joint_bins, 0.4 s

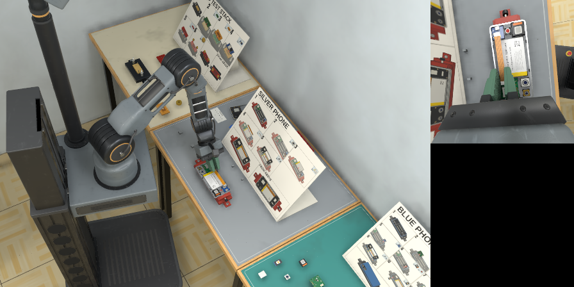R joints -24 52 118 -69 37 -17, 421 42 58, 16 -55 -82, -96 -29 1, 11. Torso joints 563. Base. Camera 83 -931 1560, 20 57 -80, 97 -25 6

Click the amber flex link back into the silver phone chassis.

128 132 126 128 128 130 15 128 128 128 128
